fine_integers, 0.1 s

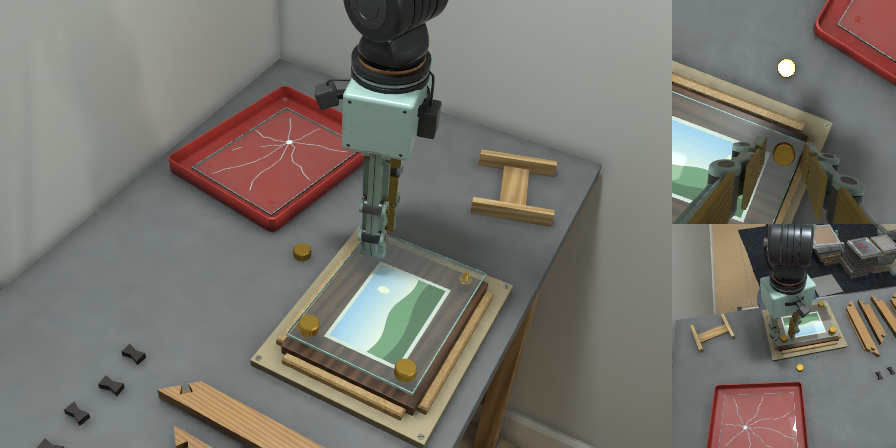R 784 -221 74, 0 0 -100, 23 -97 0, 44. Camera 456 507 808, 35 -65 -68, -87 -49 2
78415,-22136,7401,31180,3612,-41,4372

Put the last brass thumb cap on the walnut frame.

78415,-22131,7452,31166,3734,-40,4373
